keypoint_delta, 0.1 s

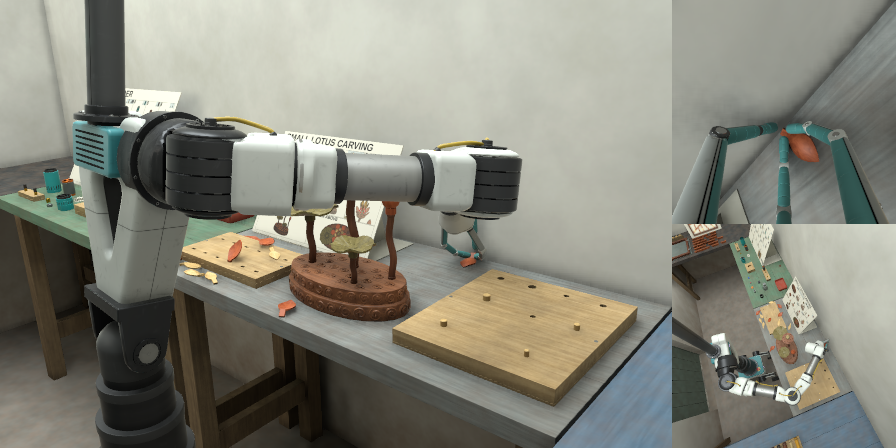R 306 525 1359, 35 76 55, -41 65 -64, 14, tips 0 -17 199, 9 5 201, -11 6 201. Base. Camera 543, -1 31 95, 100 4 0

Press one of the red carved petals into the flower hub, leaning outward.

R500499500494508490505490508t500500500i489500497m511499497
